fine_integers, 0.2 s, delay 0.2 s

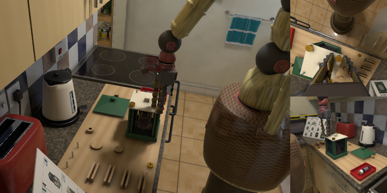R 390 185 1109, 0 0 -100, -63 78 0, 36. Camera 115 1074 1738, 30 -79 -54, -90 -42 11
39030,18516,110861,-10465,29565,16,3604

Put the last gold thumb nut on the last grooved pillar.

38977,18576,111986,-12076,28963,7,4001
